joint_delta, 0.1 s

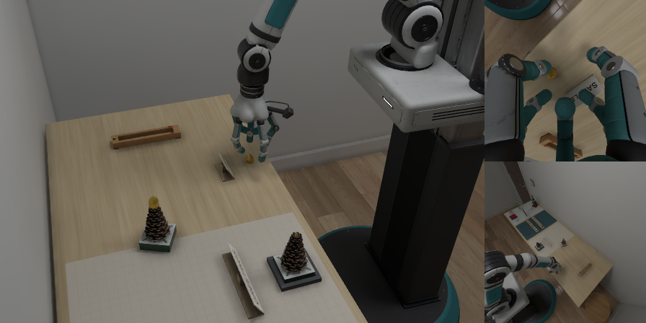R joints 0 26 128 4 23 -3, 475 5 78, 5 3 -100, 100 -2 5, 46, tips 0 -43 147, 56 -19 153, 17 23 147, 12 -17 94, -27 -9 147. Torso joints 760. Base. Camera 785 1111 891, -20 -77 -60, -97 25 0

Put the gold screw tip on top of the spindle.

R522520490466516429501t500500500i499501499m501500500r500500500l500500500 B500500500
